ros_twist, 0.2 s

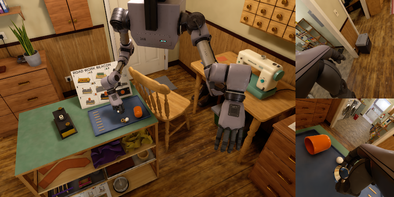R 213 -229 69, -1 0 -100, 61 79 -1, 41, tips 15 18 124, 23 75 125, 5 73 125, -12 41 57, -27 38 53. L 592 425 470, 0 0 -100, -100 0 0, 96, tips 15 12 123, 26 -105 124, 5 -106 125, -16 -106 122, -40 -102 103. Base. Camera 1105 357 1050, -71 -29 -65, -34 94 -5

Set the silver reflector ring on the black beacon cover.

right_twist: {linear: {x: 0.114, y: -0.196, z: 0.043}, angular: {x: -0.01, y: 0.00, z: -0.14}}
right_gripper: {position: 0.026}
right_thumb: {thumb_x: 0.000, thumb_y: 0.000, thumb_z: 0.000}
right_index: {index_x: 0.000, index_y: 0.000, index_z: 0.000}
right_middle: {middle_x: 0.000, middle_y: 0.000, middle_z: 0.000}
right_ring: {ring_x: 0.000, ring_y: 0.000, ring_z: 0.000}
right_little: {little_x: -0.001, little_y: 0.004, little_z: -0.005}
left_twist: {linear: {x: 0.000, y: 0.000, z: 0.000}, angular: {x: 0.00, y: 0.00, z: 0.00}}
left_gripper: {position: 0.096}
left_thumb: {thumb_x: 0.000, thumb_y: 0.000, thumb_z: 0.000}
left_index: {index_x: 0.000, index_y: 0.000, index_z: 0.000}
left_middle: {middle_x: 0.000, middle_y: 0.000, middle_z: 0.000}
left_ring: {ring_x: 0.000, ring_y: 0.000, ring_z: 0.000}
left_little: {little_x: 0.000, little_y: 0.000, little_z: 0.000}
cmd_vel: {linear: {x: 0.000, y: 0.000}, angular: {z: 0.00}}
